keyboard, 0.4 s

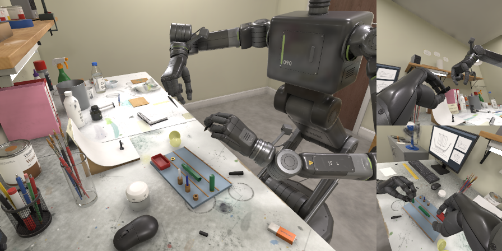R -20 284 699, 30 93 -20, -57 1 -82, 10, tips 15 29 124, 15 65 125, 6 44 74, -10 40 66, -21 39 60. L 55 322 593, -70 19 69, 43 88 21, 6, tips 14 -35 124, 24 -56 125, 5 -56 125, -11 -43 56, -22 -42 51. Base. Camera 511, -2 48 88, 100 4 0

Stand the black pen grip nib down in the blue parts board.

R> d14 r9 s27 i9 e1 j13 L> a4 f27 w1 i26 q2 l24 x6
